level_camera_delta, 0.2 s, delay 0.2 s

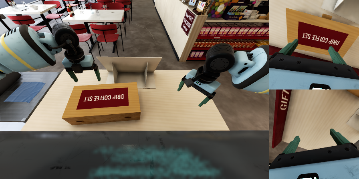R 267 390 271, 0 100 0, -63 0 77, 104. L -242 361 356, -1 100 0, 100 1 8, 105. Base. Head 0 52. Camera 625, 0 78 62, 100 0 0

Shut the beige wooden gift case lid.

done
